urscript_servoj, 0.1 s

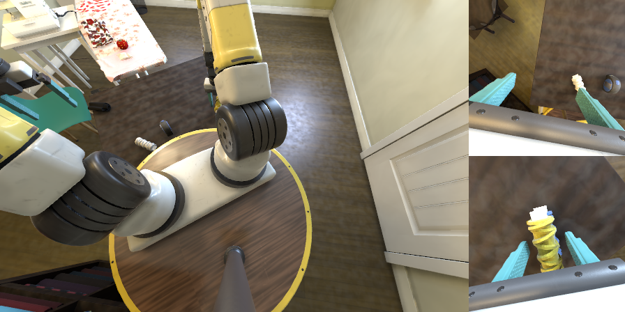R joints 3 47 -13 119 4 13 16, 506 -249 65, 0 0 -100, -53 -85 0, 66. L joints 17 24 -3 104 -10 49 -14, 550 343 290, 0 0 -100, 0 -100 0, 110. Camera -81 -29 708, 38 -21 -90, -47 -88 0
servoj([0.0577, 0.8146, -0.2340, 2.0753, 0.0651, 0.2294, 0.2803]) # right
rq_move(102) # right
servoj([0.2980, 0.4250, -0.0543, 1.8081, -0.1683, 0.8601, -0.2400]) # left
rq_move(0) # left

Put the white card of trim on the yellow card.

servoj([0.0362, 0.7580, -0.2507, 2.0908, 0.0607, 0.2725, 0.2849]) # right
rq_move(60) # right
